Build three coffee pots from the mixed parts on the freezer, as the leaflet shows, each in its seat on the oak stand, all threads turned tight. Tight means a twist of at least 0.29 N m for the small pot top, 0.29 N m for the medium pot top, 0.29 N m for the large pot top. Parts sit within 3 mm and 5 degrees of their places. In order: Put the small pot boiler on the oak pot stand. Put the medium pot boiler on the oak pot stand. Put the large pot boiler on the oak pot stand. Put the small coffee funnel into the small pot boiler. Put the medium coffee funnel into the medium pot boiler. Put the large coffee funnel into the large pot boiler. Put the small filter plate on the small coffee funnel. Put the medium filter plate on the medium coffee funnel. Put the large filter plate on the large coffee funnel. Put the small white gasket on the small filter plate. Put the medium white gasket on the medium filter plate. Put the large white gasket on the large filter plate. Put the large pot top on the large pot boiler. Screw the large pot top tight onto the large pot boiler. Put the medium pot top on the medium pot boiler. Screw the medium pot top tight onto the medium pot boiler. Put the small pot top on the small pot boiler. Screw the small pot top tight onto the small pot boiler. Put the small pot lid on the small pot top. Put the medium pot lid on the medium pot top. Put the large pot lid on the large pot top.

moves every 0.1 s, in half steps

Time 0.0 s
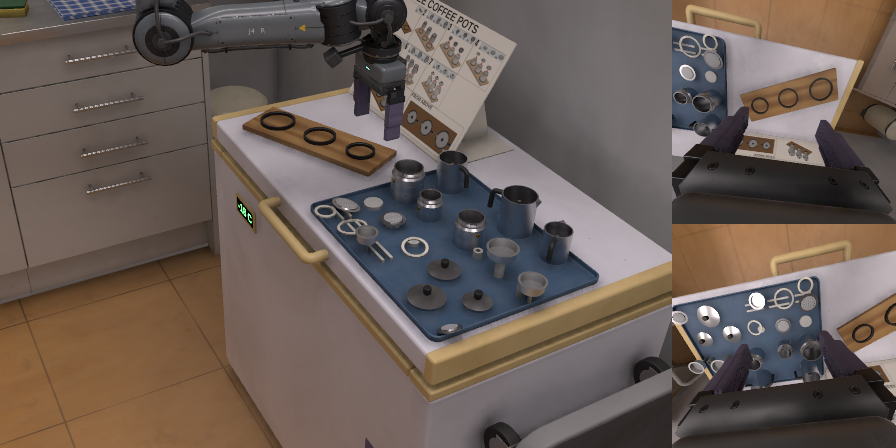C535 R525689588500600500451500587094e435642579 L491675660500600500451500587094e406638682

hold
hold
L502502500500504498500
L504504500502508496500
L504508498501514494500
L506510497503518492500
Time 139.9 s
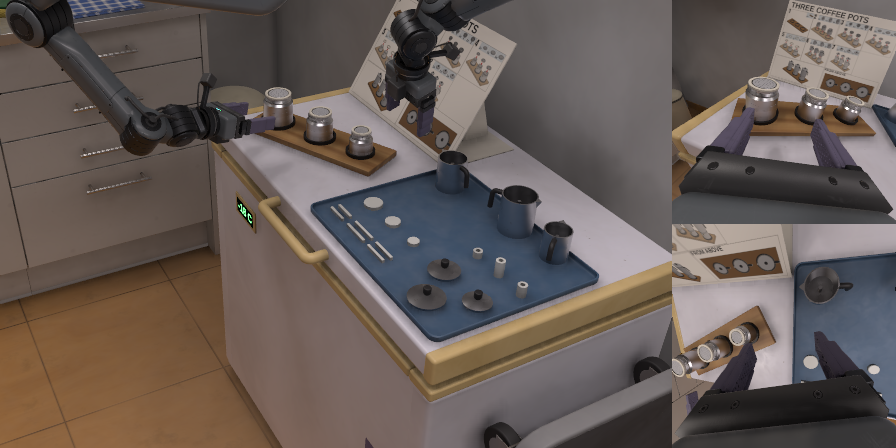C535 R543705626505595532562522425082e602600569 L466724663569522568570500429080e366658631

R610502425481532510500 L486524561
R611502426481532510500 L489518545
R610502425482532509500 L493512528
R608502423482532506500
R605504426482532506500
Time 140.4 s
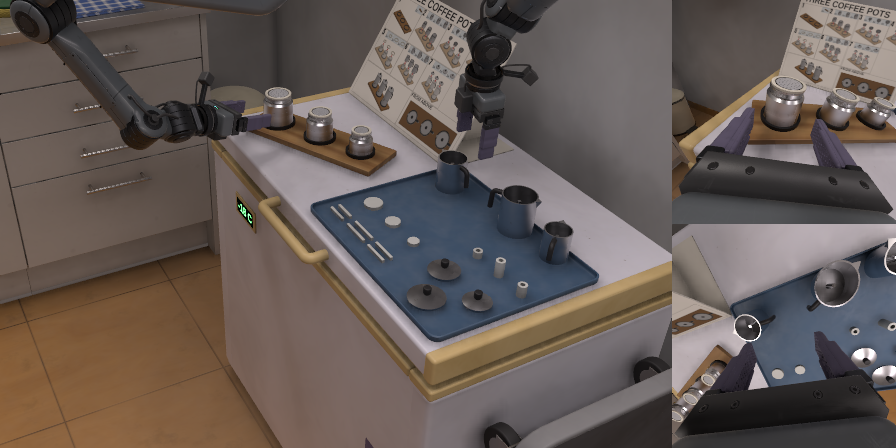C535 R576706603502599512532511406082e599586544 L463730676569522568570500429080e367657634

R599512431482530506500e490486465 L500500500
R587520439485526503500e494498482
R559536461489516501500
R529550480494508501500
R509544495
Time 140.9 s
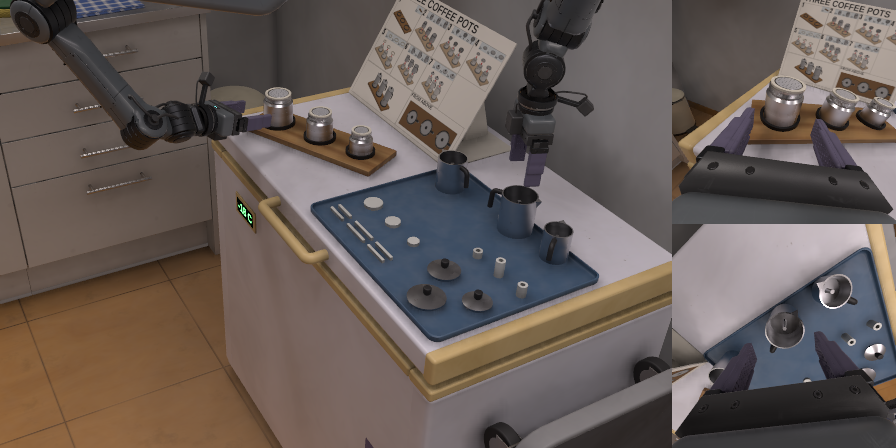C535 R596712590500600501512501401082e599586542 L463730676569523568570500429080e367657634

R501528498
R500512500
R500504500 L500500500
hold
hold
hold
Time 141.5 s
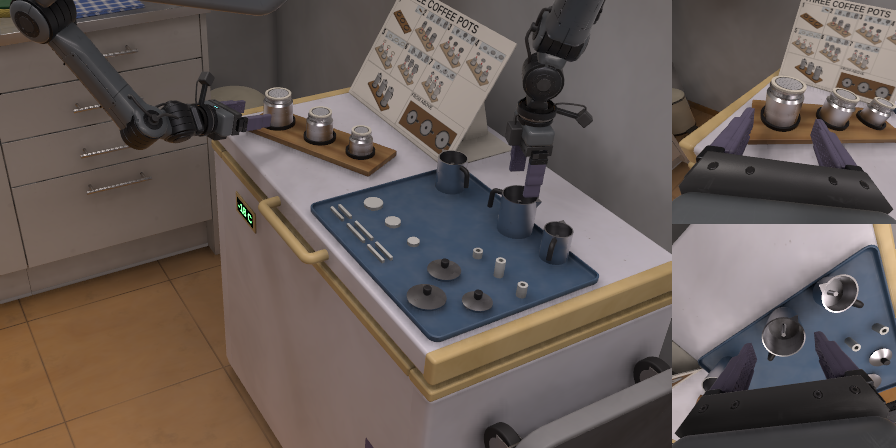C535 R596718589500600500512500401082e600588545 L463730676569523568570500429080e367657634

R500516500
R499534502
R497542500
R497542500
R500534500
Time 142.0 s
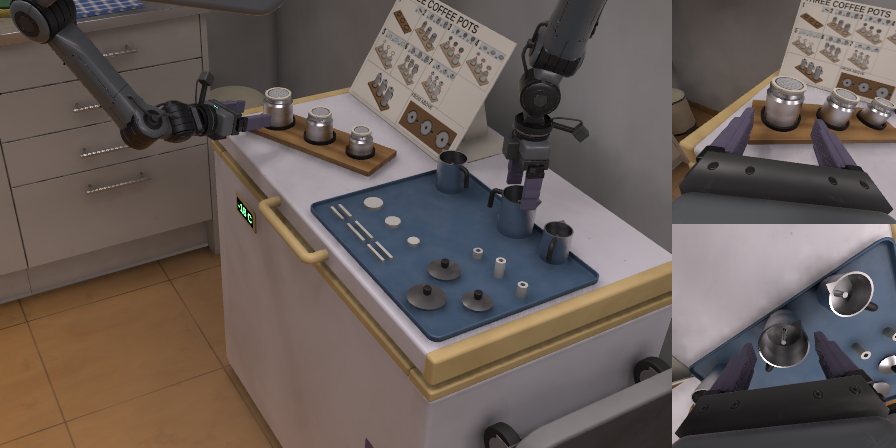C535 R596725589500600500512500401082e601592551 L463730676569523568570500429080e367657634

R499526502
R499518502
R501514498
hold
hold
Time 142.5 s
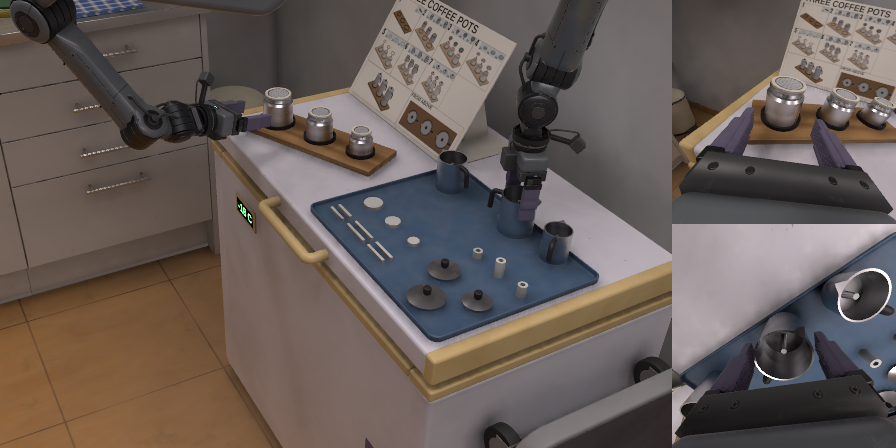C535 R596731590500600500512500401082e602595555 L463730676569523568570500429080e367657634

R500500500500500500476
hold
hold
hold
hold
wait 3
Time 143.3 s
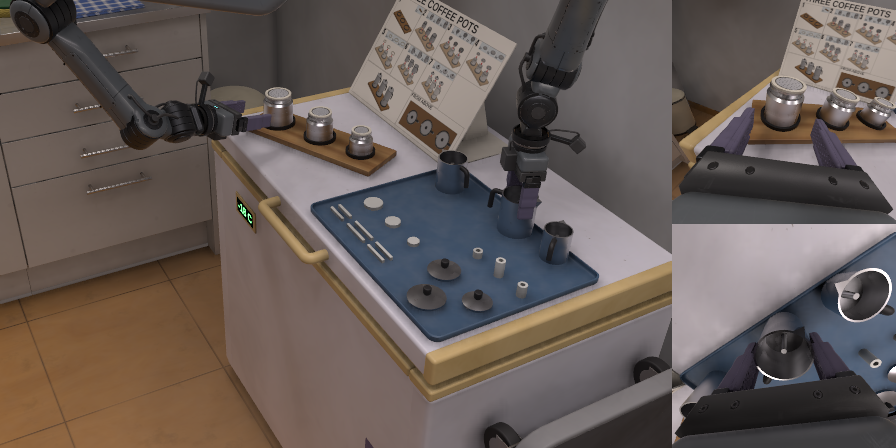C535 R596731589500600500512500401070e602595555 L463730676569523568570500429080e367657634

R500474500 L513504513
R497446503 L524506525
R490422512500490500500 L533508530
R472414524499476502500 L531510531502500501500
R443438546500456500500 L531510531
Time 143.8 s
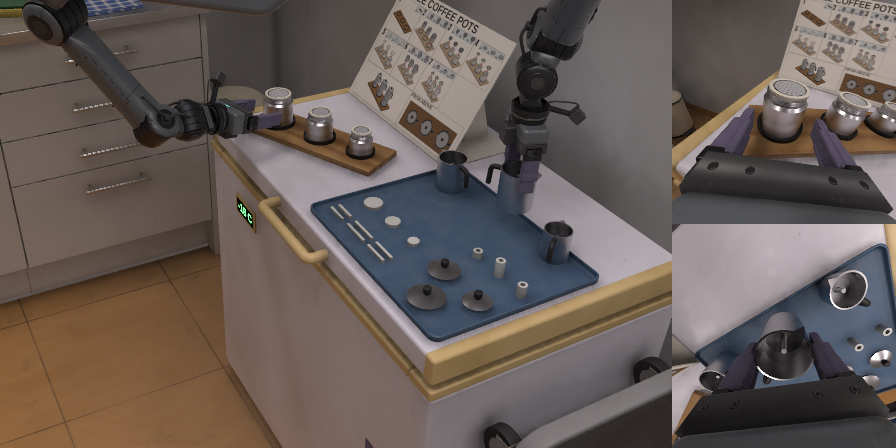C535 R593716592500600500520500402070e600588546 L469731682569522568570500429080e373659635

R418466567500436500500 L530512530
R404480578498426499500 L522510526
R402482580500422500500 L517506520
R399482580499422502500e511534600 L514504512
R401482579500422500500e503530615 L509504508
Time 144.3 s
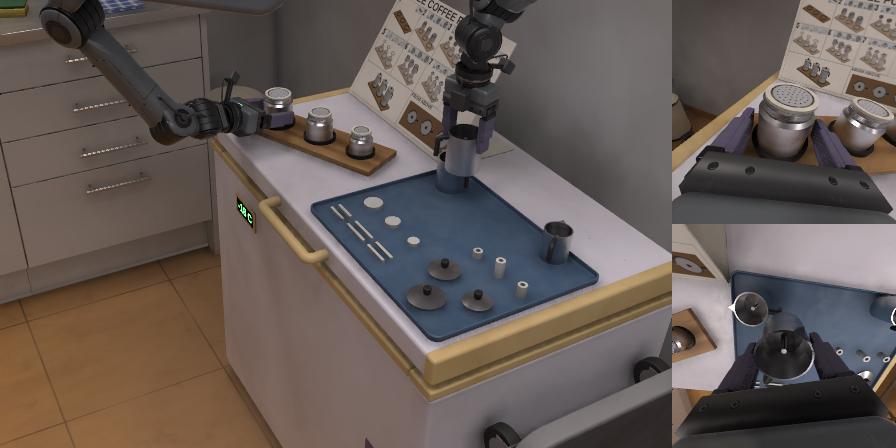C535 R570709610500600500574500432070e603595564 L475734688569522569570501429080e380661636

R403480583500422500500 L503502505
R399482580499422502500 L502500501500500500476
R399482580500422500500
R399482580500422500500
R399480580500422500500
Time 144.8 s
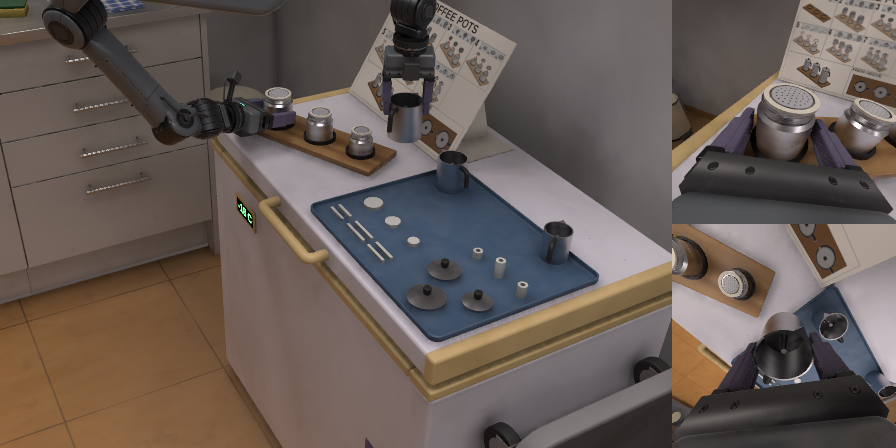C535 R539704635501600500599499510070e596603601 L476734689569522569570500429079e381661636

R402480580500422500500e433502624
R402480580500422500500e424496616 L500500500
R399480580502422501500e416488607
R399482580500422503500e406466604
R401482582500422500500e402464593
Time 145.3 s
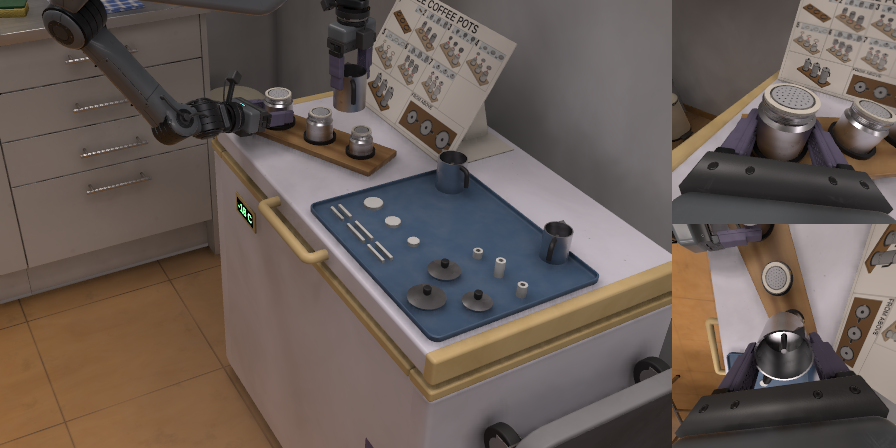C535 R511699657500600500564500577070e573600633 L476734689569522569570500429066e381661636

R401480582500422500500e396478578
R401480579500422500500e397476565
R402480580502424501500
R405482577502426501500
R418496564502434501500
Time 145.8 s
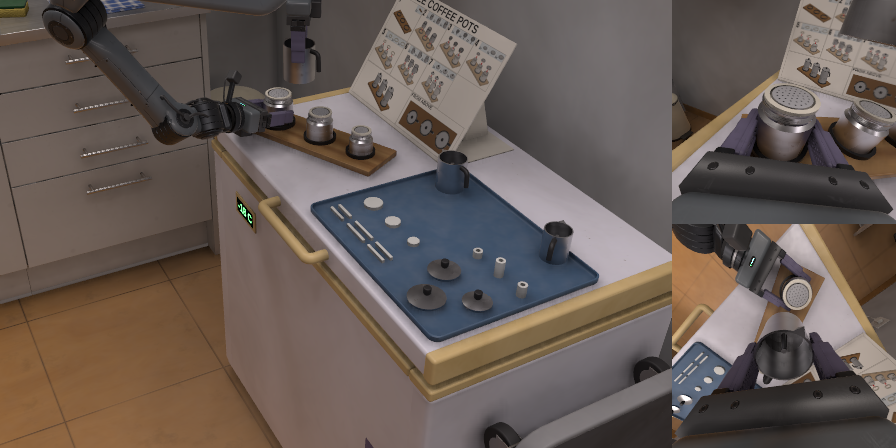C535 R484694680500600500495500600070e543594651 L476734689569522569570500429066e381661636

R437514551500448500500
R463536532500468500500
R483550514502486501500e470538501
R496542505e488536498
R500528500
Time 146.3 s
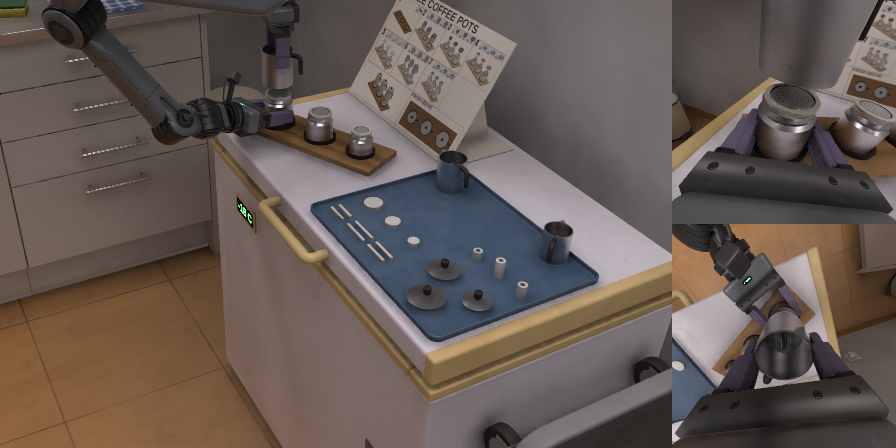C535 R474703688499600500468500595070e529599653 L475734689569522569570500429066e381661636

hold
hold
R500498500
hold
R500500500498498499500
hold
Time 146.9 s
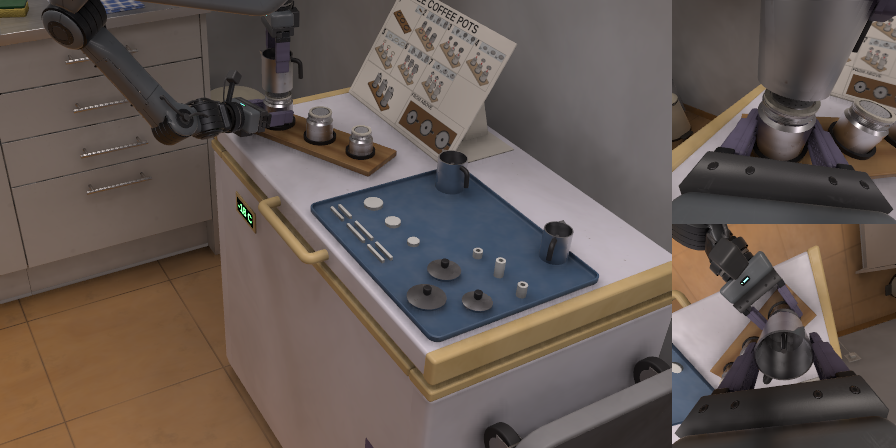C535 R474705687499600500468499595070e529600653 L475734689569522569570500429066e381661636

hold
hold
R503500500
R503504500
R503508500
R501510498
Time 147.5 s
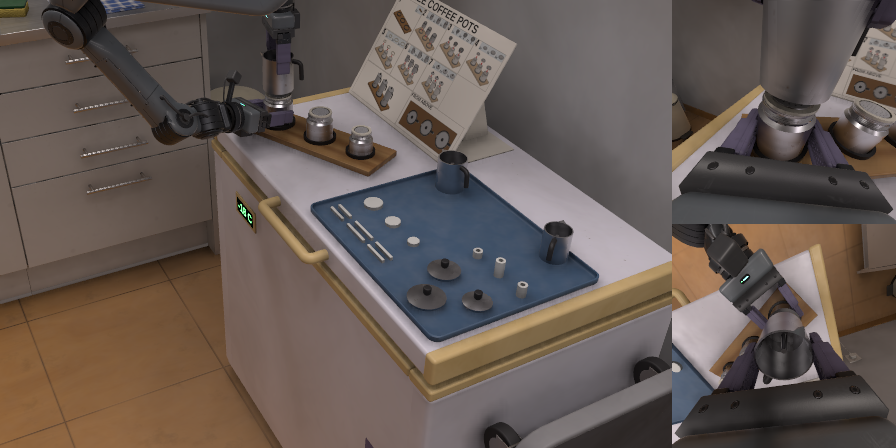C535 R474706687500600500468500595070e529601653 L475734689569522569570500429066e381661636

R501510498501500498500
R500510500
R500508500
R500508500
R502508501
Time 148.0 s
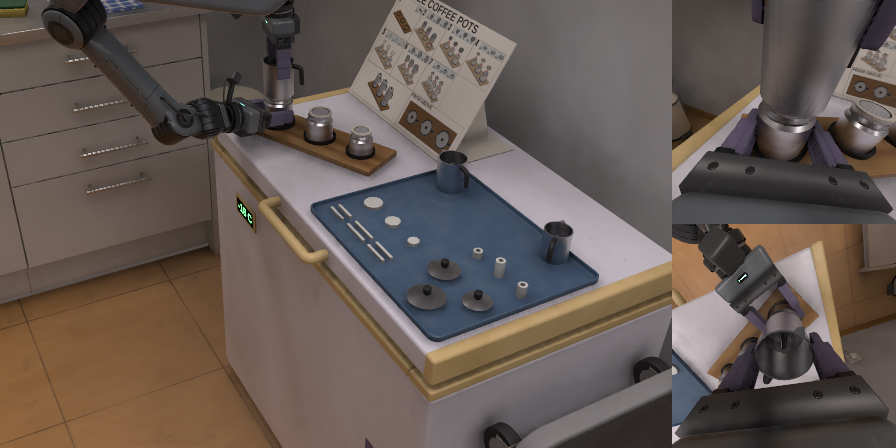C535 R475709687500600501468500595070e528603653 L475734689569522569570500429066e381661636

R499506502
R497504503
R499506502
R502508501
R500510500
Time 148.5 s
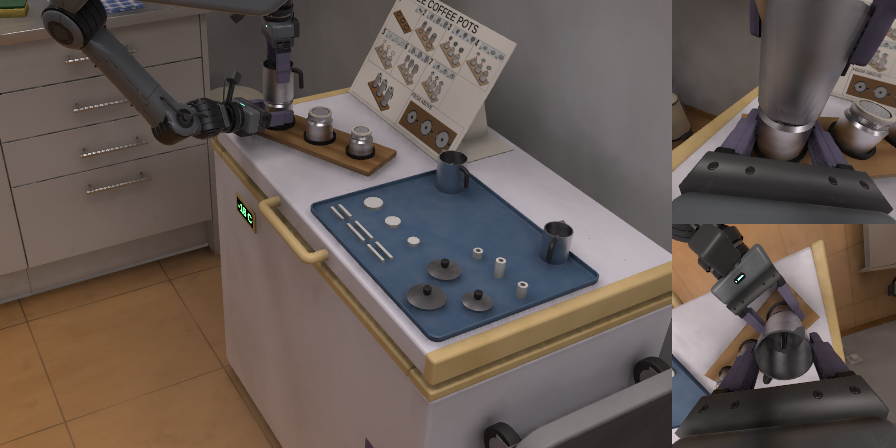C535 R474711688500600500468500595070e527604652 L475734689569522569570500429066e381661636

R500508500
hold
hold
R501502498502548501500
R502502501500598500500
